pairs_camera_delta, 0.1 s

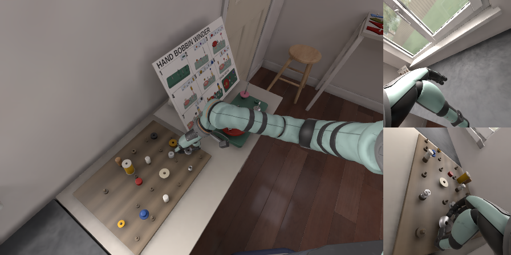R -14 87 684, -1 56 83, -97 20 -14, 15, tips 14 18 91, 14 55 92, 5 37 56. L -120 418 47, -3 61 79, 100 -5 7, 81, tips 13 10 103, 18 -89 104, 3 -90 105. Base. Camera 612, 3 -61 -79

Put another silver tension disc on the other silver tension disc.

R: position x=+1 y=-10 z=-13 rotation rx=-0.1 ry=+0.0 rz=+0.0 grip=-2 thumb thumb_x=+0 thumb_y=+1 thumb_z=+0 index index_x=+0 index_y=-3 index_z=-1 middle middle_x=+0 middle_y=+0 middle_z=+0 | L: position x=+0 y=+0 z=+0 | base forward=+0 left=+0 turn_left=+0.0
